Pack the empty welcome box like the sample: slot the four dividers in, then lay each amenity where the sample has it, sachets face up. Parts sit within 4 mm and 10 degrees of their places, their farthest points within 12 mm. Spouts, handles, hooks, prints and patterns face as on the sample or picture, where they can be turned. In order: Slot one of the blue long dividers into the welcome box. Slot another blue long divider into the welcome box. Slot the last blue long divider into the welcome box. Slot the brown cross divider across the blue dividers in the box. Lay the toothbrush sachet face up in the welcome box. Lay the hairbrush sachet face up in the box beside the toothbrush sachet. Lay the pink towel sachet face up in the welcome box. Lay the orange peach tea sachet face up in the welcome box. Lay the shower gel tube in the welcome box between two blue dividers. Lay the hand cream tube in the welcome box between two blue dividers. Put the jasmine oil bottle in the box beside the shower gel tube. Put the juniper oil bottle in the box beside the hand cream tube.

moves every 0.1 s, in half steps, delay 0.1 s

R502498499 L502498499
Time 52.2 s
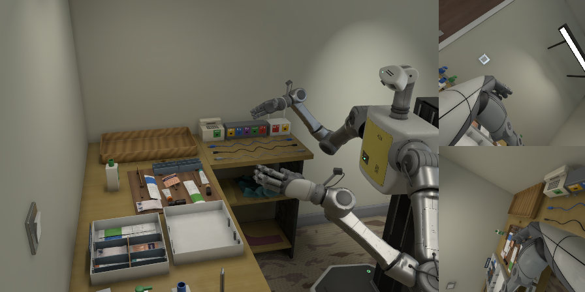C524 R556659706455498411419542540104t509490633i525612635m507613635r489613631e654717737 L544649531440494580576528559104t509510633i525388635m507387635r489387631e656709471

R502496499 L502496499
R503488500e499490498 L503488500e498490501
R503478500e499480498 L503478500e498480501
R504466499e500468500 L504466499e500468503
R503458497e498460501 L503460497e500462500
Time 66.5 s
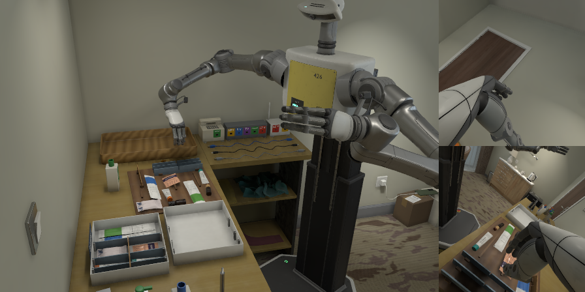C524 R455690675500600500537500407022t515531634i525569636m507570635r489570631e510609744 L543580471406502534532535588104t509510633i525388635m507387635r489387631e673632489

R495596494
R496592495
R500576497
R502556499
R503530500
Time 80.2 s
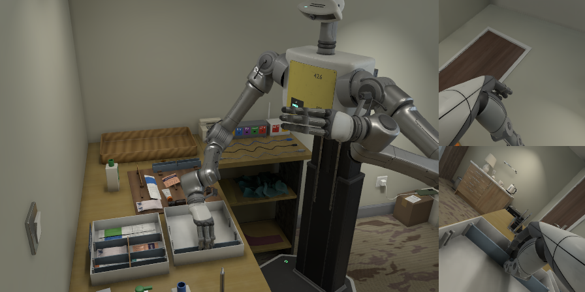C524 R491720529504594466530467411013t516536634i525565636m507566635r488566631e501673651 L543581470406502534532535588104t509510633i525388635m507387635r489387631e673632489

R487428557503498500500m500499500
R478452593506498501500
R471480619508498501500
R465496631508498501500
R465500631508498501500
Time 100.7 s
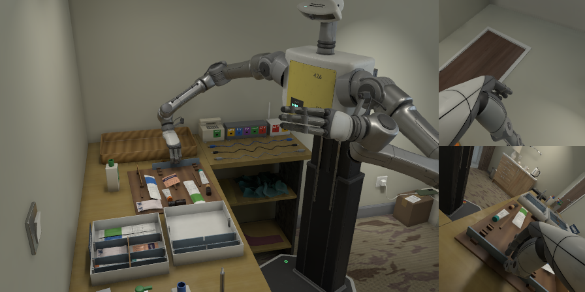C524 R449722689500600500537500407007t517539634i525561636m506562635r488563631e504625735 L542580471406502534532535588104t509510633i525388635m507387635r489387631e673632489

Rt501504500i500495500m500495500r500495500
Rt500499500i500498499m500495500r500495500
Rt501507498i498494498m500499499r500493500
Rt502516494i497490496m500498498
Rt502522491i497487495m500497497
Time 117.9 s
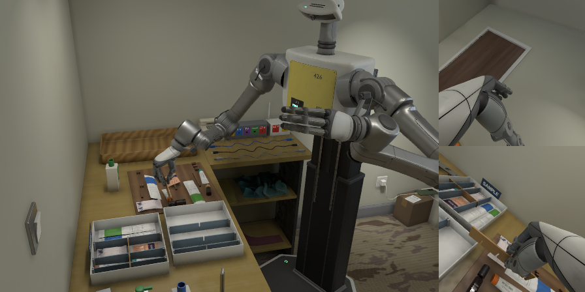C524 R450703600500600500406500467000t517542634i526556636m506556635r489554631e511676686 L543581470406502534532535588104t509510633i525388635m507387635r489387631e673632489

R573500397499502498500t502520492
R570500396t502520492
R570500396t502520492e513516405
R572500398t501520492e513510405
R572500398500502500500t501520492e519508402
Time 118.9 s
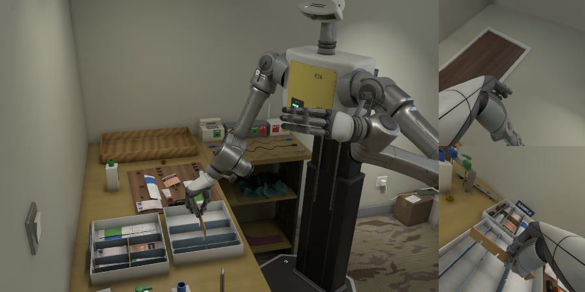C524 R486705547500600500405500470000t517542634i526556636m506556635r489554631e518680639 L543581470406502534532535588104t509510633i525388635m507387635r489387631e673632489

R511532488t501520492e509502492
R501518502t501520492m500498499e503502500
R500504503498500501500t501520492e499500498
Rt501520492
Rt501520492
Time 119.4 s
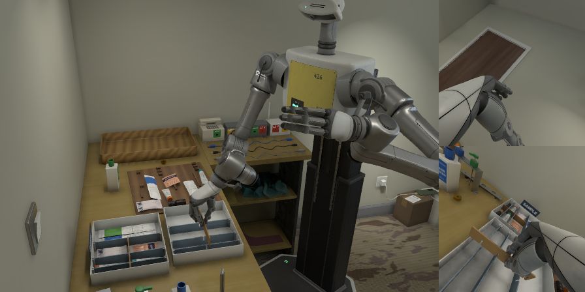C524 R487710545500600500405500470000t517542634i526556636m506556635r489554631e519681639 L543580470406502534532535588104t509510633i525388635m507387635r489387631e673632489

R498500507t501520492
R494502512498502501500t501520492
R494506515t501520492
R498510510t501520492
R500516503t501520492
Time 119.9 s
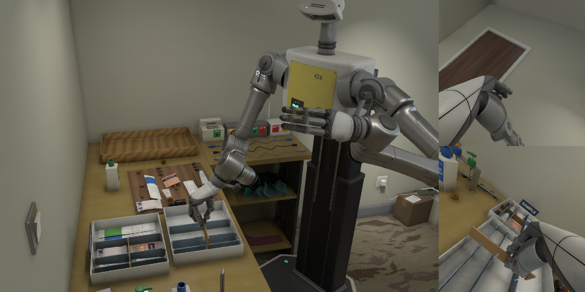C524 R486711547499600499404499470000t517542634i526556636m506556635r489554631e519681641 L543580470406502534532535588104t509510633i525388635m507387635r489387631e673632489

R501520502t501520492e490496503
R500516503t501520492e485494504
Rt501520492
Rt501520492
Rt501520492
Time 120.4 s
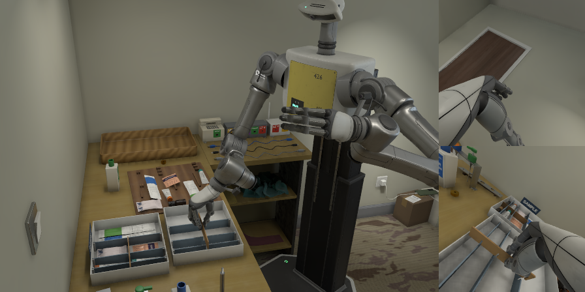C524 R486714547499600500404499471000t517542634i526556636m506556635r489554631e518681642 L543581470406502534532535588104t509510633i525388635m507387635r489387631e673632489

Rt501520492
Rt501520492
Rt501520492
Rt501520492
R501498504t501520492
Rt501520492
Rt501520492
Rt501520492
R500500503t501520492
R500500500t501520492
R500500500t501520492
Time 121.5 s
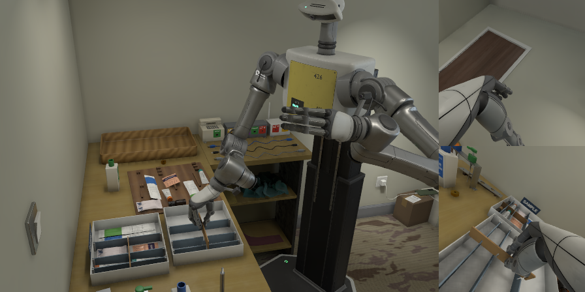C524 R486715547499600500404499471000t517542634i526556636m506556635r489554631e518681642 L543581470406502534532535588104t509510633i525388635m507387635r489387631e673632489

R500500500t501520492
Rt501520492
Rt501520492m500499500
Rt501520492
Rt501520492
R503500503502498499500t501520492m500498499r500495498
Rt501520492
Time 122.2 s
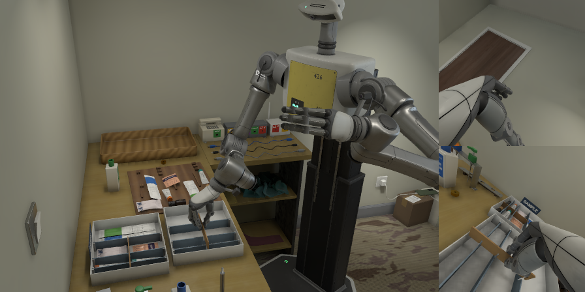C524 R486715546500600500404499470000t517542634i526556636m506556635r489554631e518681642 L543581470406502534532535588104t509510633i525388635m507387635r489387631e673632489

R501502502t501520492
R501506502t501520492
R501512502t501520492
R501516504t501520492
R501516504t501520492
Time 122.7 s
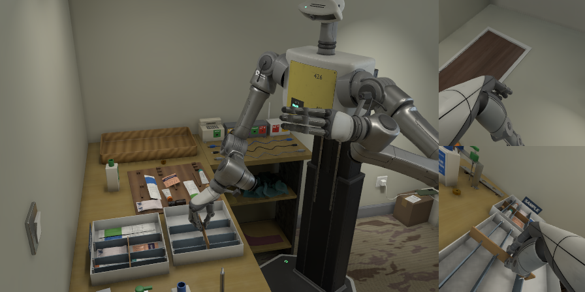C524 R486717546500600500405500470000t517542634i526556636m507556635r488554632e518681642 L543581470406502534532535588104t509510633i525388635m507387635r489387631e673632489

R500514503t501520492
R501510502t501520492
Rt501520492
Rt501520492
R500500503t501520492
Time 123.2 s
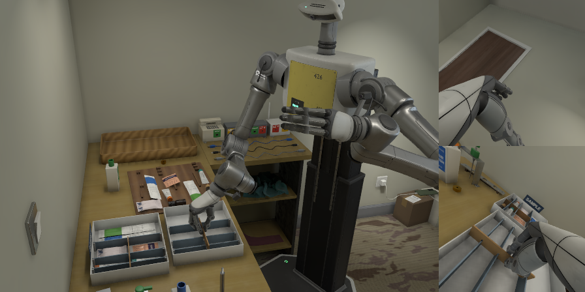C524 R487719546500600500405500470000t517542634i526556636m507556635r488554632e519681642 L543581470406502534532535588104t509510633i525388635m507387635r489387631e673632489

Rt501520492r500494497
R500502500503500503500t501520492
R500502500505500509500t501520492
Rt501520492
Rt501520492
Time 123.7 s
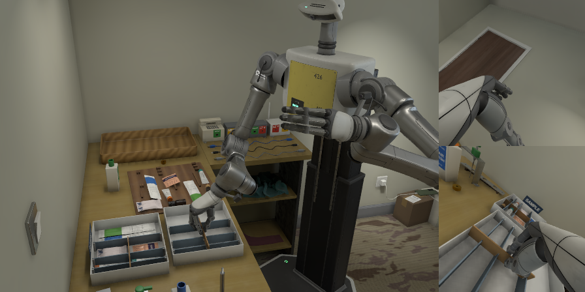C524 R486720546496600502405497470000t517542634i526556636m507556635r488554632e519681641 L543581470406502534532535588104t509510633i525388635m507387635r489387631e673632489

Rt501520492
Rt501520492
Rt501520492
R501502502501502504500t501520492r501494497
R504504502500502510500t501520492
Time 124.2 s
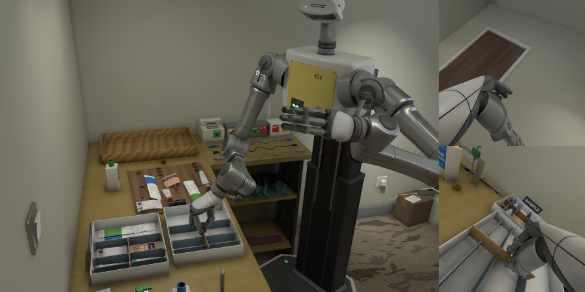C524 R486720546495600502405496470000t517542634i526556636m507556635r488554632e519681641 L543581470406502534532535588104t509510633i525388635m507387635r489387631e673632489

R503508503t501520492
R500510503t501520492
R500508503t500520492
Rt500520492
R501500502t500520492
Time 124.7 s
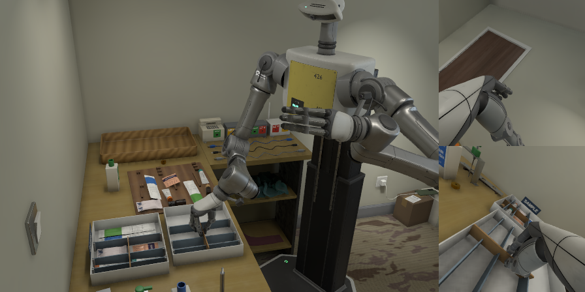C524 R486722546492600502405493470000t517542634i526556636m507556635r488554632e520682641 L543581470406502534532535588104t509510633i525388635m507387635r489387631e673632489

Rt500520492
Rt500520492
R500506500504500502500t500520492
R500512500507500502500t500520492m500499500
R500516500507500502500t500520492
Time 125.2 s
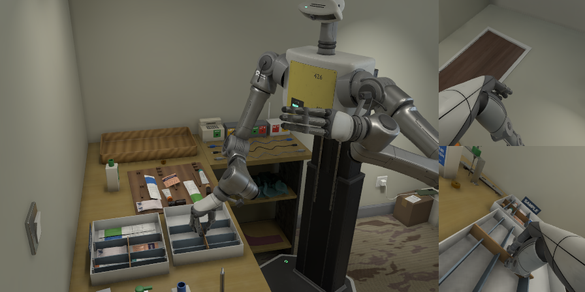C524 R486723546491600505405493470000t517542634i526556636m507556635r488554632e520681640 L543580470406502534532535588104t509510633i525388635m507387635r489387631e673632489

R501514502506500501500t500520492
R501512502t500520492
R501508502t500520492
R500506503t500520492
R501506504t500520492
Rt500520492m500498499
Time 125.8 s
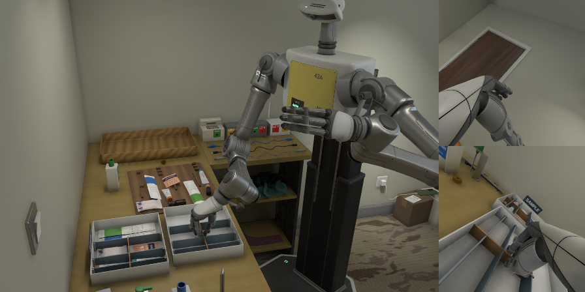C524 R486725546491599507405493470000t517542634i526556636m507556635r488554631e520681639 L543580470406502534532535588104t509510633i525388635m507387635r489387631e673632489

Rt500520492
R500498503500500500500t500520492
Rt500520492m500499499
Rt500520492
Rt500520492
Rt500520492
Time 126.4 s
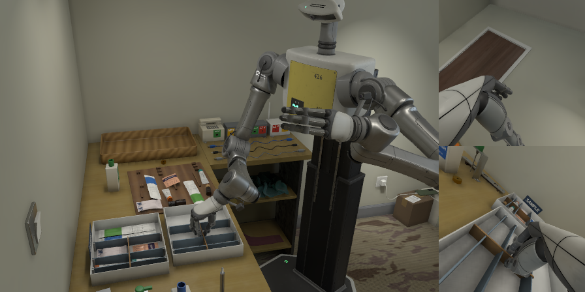C524 R486725546491599507405493470000t517542634i526556636m507556635r488554631e520681639 L543581470406502534532535588104t509510633i525388635m507387635r489387631e673632489

Rt500513495i498492497r500496498
Rt500503499i499498499m500499500r500499500
Rt500499500i500501500m500501500r500501500
hold
Ri500501500m500502500r500501500
Rt500499500i500501500m500502500r500501500
Rt499497500i500504500m500504500r500504500
Rt499494500i501511500m500507500r500508500
Ri499507499r500508500
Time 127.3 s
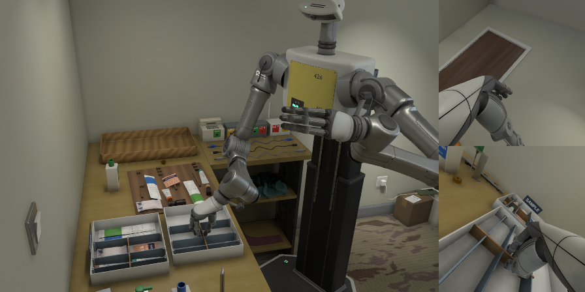C524 R486725546491599507405493470006t516538634i526560636m507560635r488557632e520681639 L543581470406502534532535588104t509510633i525388635m507387635r489387631e673632489

Rt500498500r500507500
Rt500501500
hold
hold
R501486502
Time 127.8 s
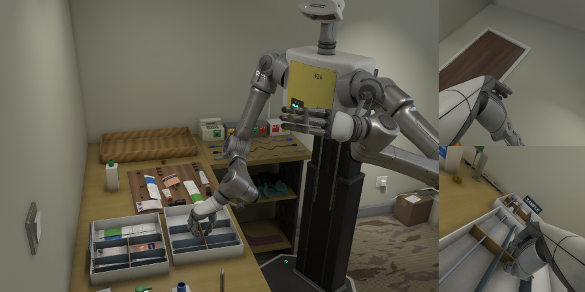C524 R486725546491599507405493470014t516536634i525566635m507565635r488566632e520681639 L543581470406502534532535588104t509510633i525388635m507387635r489387631e673632489

R501472502
R500450503
R500438503
R500442503
R501456502
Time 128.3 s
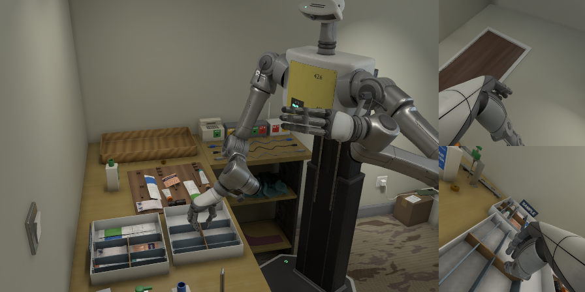C524 R486714546491599507405493470014t516536634i525566635m507565635r488566632e520681638 L543581470406502534532535588104t509510633i525388635m507387635r489387631e673632489

R500476503
hold
hold
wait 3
Rt499495501i500506502m499497498r500499499
Rt497482503i498522504m499485484r500489492
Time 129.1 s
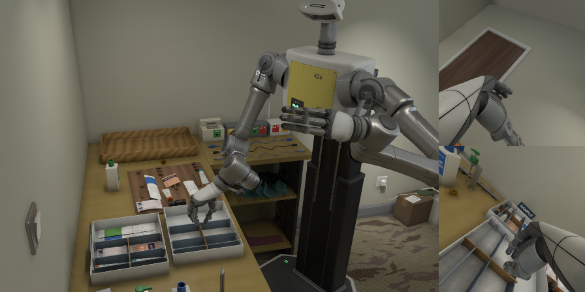C524 R486710546491599507405493470014t516535634i525567635m507565635r488566631e519680637 L543581470406502534532535588104t509510633i525388635m507387635r489387631e673632489

Rt494466502i495536502m499479464r500478472
Rt494461498i495537498m500486453r501479455
Rt496471496i496526496r501490454
Rt498485496i495512496m501502481r501498471
hold
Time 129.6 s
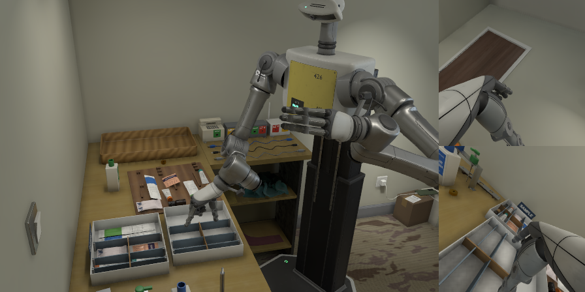C524 R486710546491599507405493470070t509492634i519610635m506546584r489543578e519680637 L543581470406502534532535588104t509510633i525388635m507387635r489387631e673632489

Rm500501496r500500494
R499498506t500503501i499500500r500501496
R489492522t501507501i500498500e487498516
R477490545498500501500t502510501i500495500e480500539
R458492575495500504500t502511500i500491500e475504574
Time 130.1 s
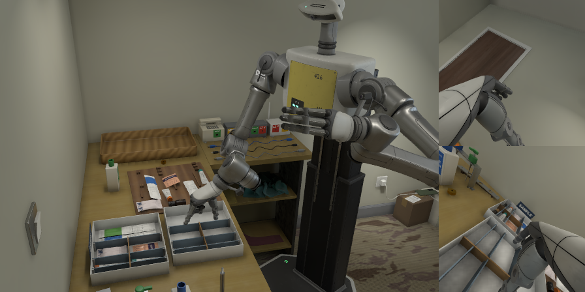C524 R484709550491599507405493470063t510497634i516605636m506547580r489543572e517680641 L543581470406501534532535588104t509510633i525388635m507387635r489387631e673632489

R443496601492500506500t502510500i500490500e476504604
R434498615491498505500t502510497i500490497e478500621
R433498617491498505500t502510494i500491494e482492623
R434498615492500506500t502508493i500493494e486484622
R434498615492500506500t500509498i500493500m500500499r500500499e489476623
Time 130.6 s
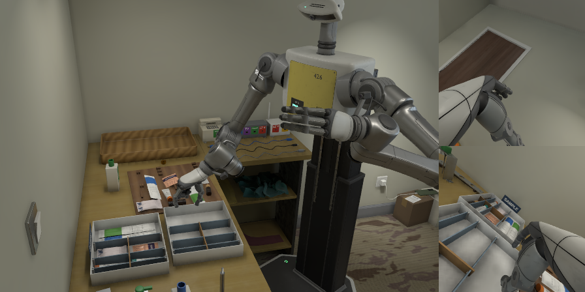C524 R468709577486599499406486470039t513513629i516589631m506547580r489543572e512679671 L543580470406502534532535588104t509510633i525388635m507387635r489387631e673632489

R434500615492500506500t500499499i500500499m501500500e493470622
R433500617492500506500t500501498i500499498e498464621
R433498617491500505500t500509498i501490497m500500499r500500499e502458617
R433498617491498505500t500498500i500501499m500500501r500500501e507452610
R433500617491498508500t500501500i500500499r500500501e511448605
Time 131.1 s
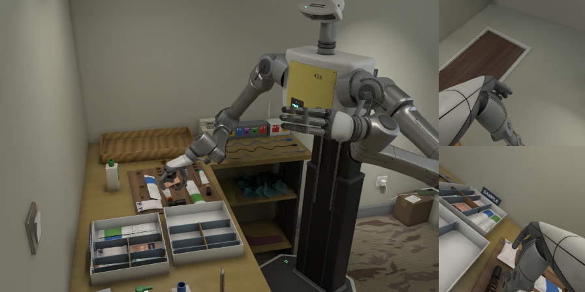C524 R450709606482598492407480470028t514520627i517581629m507547579r489543571e512669702 L543580470406502534532535588104t509510633i525388635m507387635r489387631e673632489

R433500617491500508500t500507499i501493498m500500498r500500498e514446597
R435500617492500506500t500498499i500502499m499500500r499500500e517446587
R434498615492500506500t500502499i500498499r500500499e518448576
R434498615491500508500t499493499i499507499m500500502r500500501e519450567
R437502613491500508500e521458555
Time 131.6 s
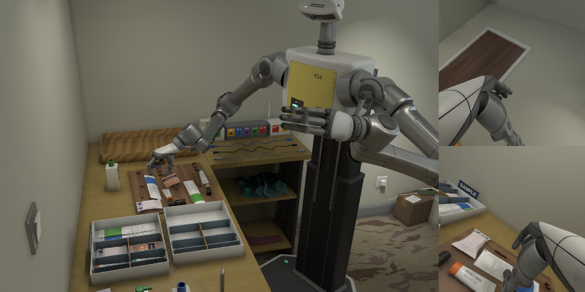C524 R433709635476596484408473471030t514518626i517583627m506547580r489543570e516655724 L543580470406502534532535588104t509510633i525388635m507387635r489387631e673632489

R446520598494500505500r500500501e524480532
R456538579495500504500
R477554545497500503500
R493554516
R502536499
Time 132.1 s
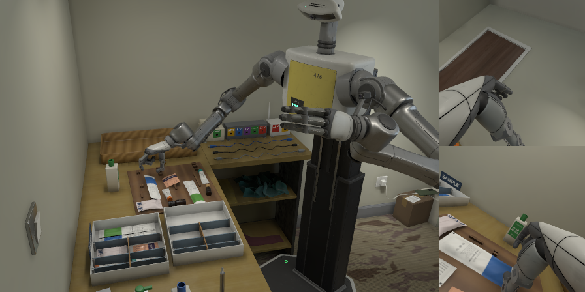C524 R423718651474595480409469472036t514515626i516586627m507547581r489543571e521656726 L543580471406502534532535588104t509510633i525388635m507387635r489387631e673632489

R502512499
hold
hold
R497514500501500492500
R493530498502500483500
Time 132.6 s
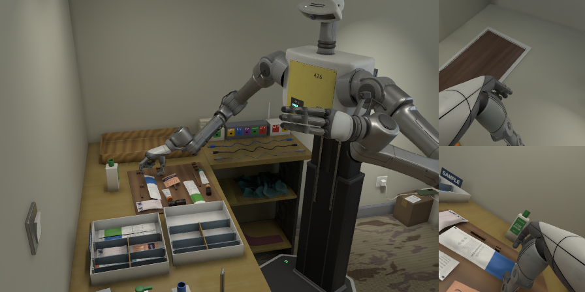C524 R423721651476595480409471472036t514515626i516586627m507547581r489543571e521657725 L543580471406502534532535588104t509510633i525388635m507387635r489387631e673632489

R492538499501500486500
R497536500
R503522500
R504508502
R501506502500500500500
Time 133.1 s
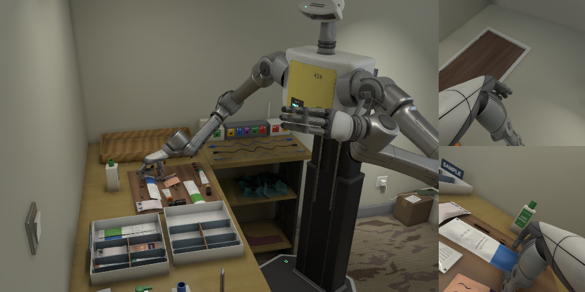C524 R423728651482597481407477471034t514517625i516586627m507547581r489543571e517657723 L543580471406501534532535588104t509510633i525388635m507387635r489387631e673632489

hold
R500506500
Rt500500499i500498498
Rt501504498i500495497
R501508502t501504498i500495497
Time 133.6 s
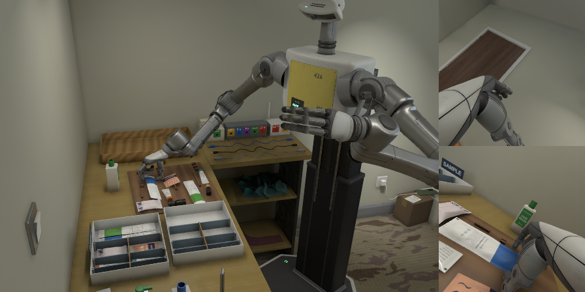C524 R422728651483597481407478471033t514517624i516585626m507547581r489543571e516656723 L543580470406502534532535588104t509510633i525388635m507387635r489387631e673632489

R500508500i501495499
R501506502
Ri500496500
Rt500503501
Rt500500501i500497499m500500499
Rt500504500i501495498m500500498r500500498
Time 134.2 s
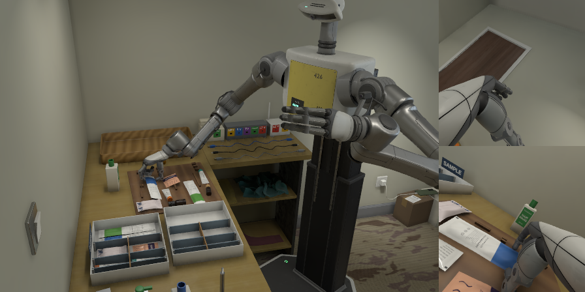C524 R422729651482597481407477471026t515520622i517578624m507547581r489543571e517657723 L543580470406502534532535588104t509510633i525388635m507387635r489387631e673632489

Ri501495498m500500496r500500497
Rt500505500i501495499r500500497
R501500502t500505500m500500497r500500497
R501480502t500505500m500500497r500500497
R502456499t500505499m500500497
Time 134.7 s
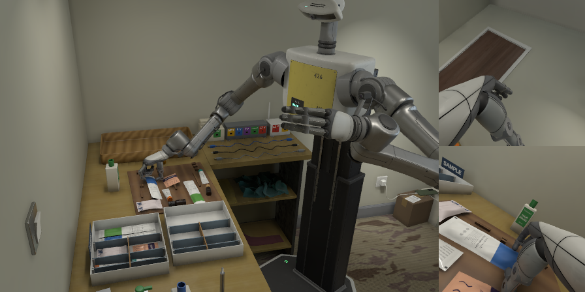C524 R422729651482597481407478471025t515521622i517576623m507547576r489543568e517657723 L543580470406502534532535588104t509510633i525388635m507387635r489387631e673632489

R507432489501496502500t500506499i500495499m500500497r500501498e477452529
R517424476501488502500e467440529
R531440446505474503500r500501498
R546462417510460502500
R554480399513452503500
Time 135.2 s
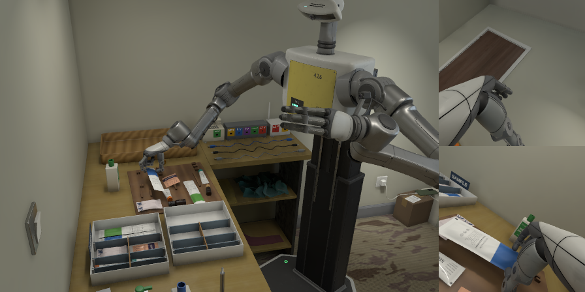C524 R427714643483597482412477460024t515521622i517576623m507547573r489545564e509645728 L543580471406502534532535588104t509510633i525388635m507387635r489387631e673632489

R556486398511450504500m500500499
R556488398511450504500
R556486401511448504500
R554486402513448503500i500496499
R553488403513448503500m500501499r500501499e421458441
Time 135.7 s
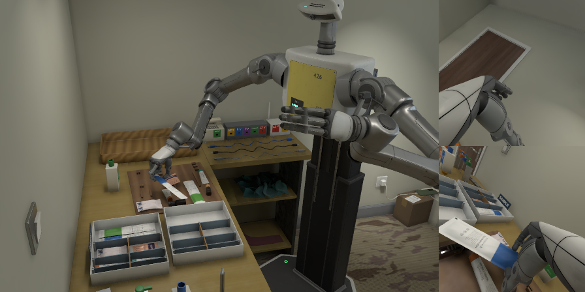C524 R441711617486598486439480424024t515522622i517575623m507547572r489545564e494638719 L543580470406502534532535588104t509510633i525388635m507387635r489387631e673632489

R554486402513448503500e422458432
R554486402513450503500t500504499i500497500e424460423
R556486401513450503500t500503499i500498500e427460413
R556486401513448503500e429458403
R556486398511448504500t500502499m500499501r500499501e432456391
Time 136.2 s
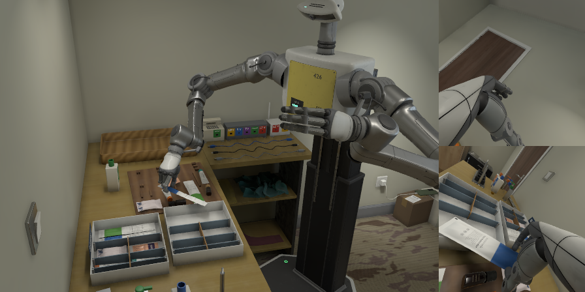C524 R454708592487599492478489403024t515522622i517576624m507548571r489546563e476628700 L543580470406502534532535588104t509510633i525388635m507387635r489387631e673632489

R558486396511450504500i500498500m500499502r500499502e437454381
R556488398513452503500m500499503e445454372
R552492406511456501500i500497499r500500502
R535512438507470502500t500504500m500500501
R517528473503486500500m500500499r500500499
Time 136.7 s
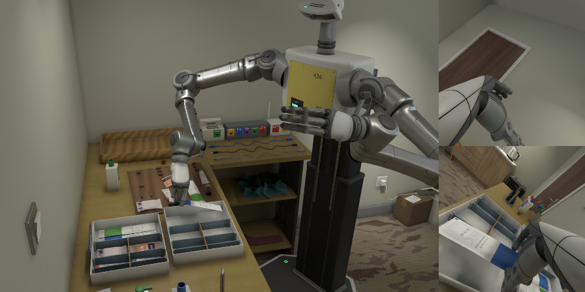C524 R468706567486599496520499402025t515521622i517576624m507547574r489545565e464620672 L543581470406502534532535588104t509510633i525388635m507387635r489387631e673632489

R506526498i501496499
Rt500503499i500497499
hold
Ri500498499r500500501
hold
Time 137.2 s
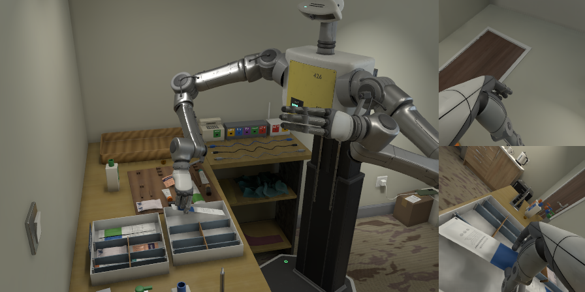C524 R469711566486599497523500403025t515521622i517576624m507547573r489545564e465621670 L543580471406502534532535588104t509510633i525388635m507387635r489387631e674632489

R500498500e507522505
Re517544517
Re525560521
Re530566522
Re535572518
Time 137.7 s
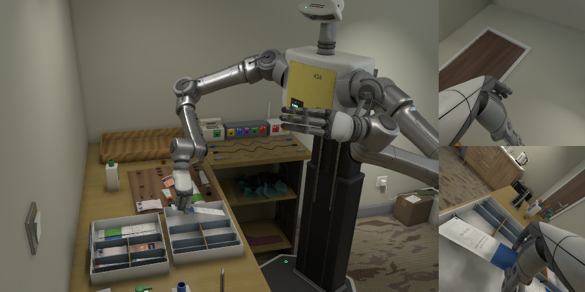C524 R469711565487599497523500403025t515521622i517577623m507547573r489545565e469632674 L543580470406502534532535588104t509510633i525388635m507387635r489387631e674632489

Re540574514
Re546576509
Rt500504499i500496499r500500499e549578504
Ri500497500m500501499e546568499
hold
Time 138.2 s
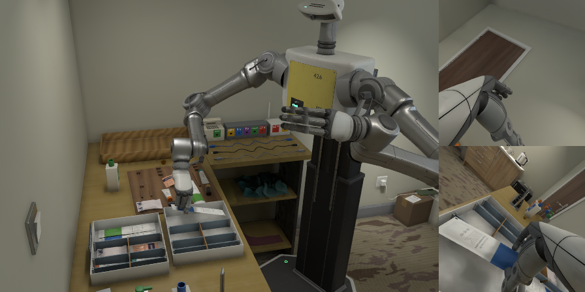C524 R469711565487599497523500403025t515521622i517576623m507547573r489545565e480651677 L543581470406502534532535588104t509510633i525388635m507387635r489387631e674632489

hold
hold
R501502502
R500510503510502500500t500503500m500499501
R500522503518506500500r500500501
